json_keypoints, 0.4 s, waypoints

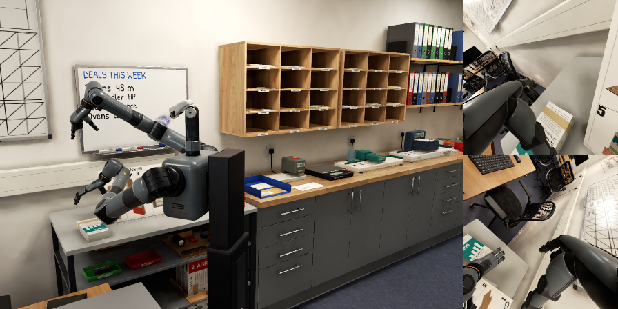R 639 9 1392, 19 -48 -86, 68 69 -24, 70, tips 17 -13 122, 29 104 124, 6 44 75, -13 40 66. L 641 -32 1028, 7 -11 -99, -84 -54 0, 96, tips 17 37 107, 32 -130 106, 6 -131 108, -21 -131 104. Base. Camera -684 1347 1614, 37 -91 -19, -92 -38 0
{"right": {"points": [616.7, 67.1, 1494.3, 608.4, -22.0, 1402.5, 669.6, 40.5, 1380.6], "thumb": [16.9, -12.8, 121.9], "index": [28.8, 103.7, 124.3], "middle": [5.6, 44.2, 74.6], "ring": [-13.1, 40.3, 66.4]}, "left": {"points": [632.3, -18.6, 1147.2, 592.0, -63.6, 1028.4, 689.9, -1.2, 1028.3], "thumb": [16.6, 36.7, 106.5], "index": [31.8, -130.1, 106.4], "middle": [5.6, -131.1, 107.5], "ring": [-20.5, -130.9, 104.0]}, "base": [0.0, 0.0, 0.000]}

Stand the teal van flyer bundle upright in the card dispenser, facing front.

{"right": {"points": [617.2, 65.6, 1495.2, 608.7, -22.3, 1402.2, 669.5, 40.6, 1380.8], "thumb": [17.3, -12.8, 122.4], "index": [29.1, 105.6, 124.2], "middle": [5.6, 43.9, 75.0], "ring": [-13.2, 39.7, 66.9]}, "left": {"points": [625.7, -7.4, 1136.6, 587.4, -55.6, 1018.4, 680.1, 14.2, 1016.9], "thumb": [16.6, 34.7, 108.0], "index": [31.8, -126.6, 108.9], "middle": [5.6, -130.2, 108.5], "ring": [-20.0, -125.9, 108.0]}}
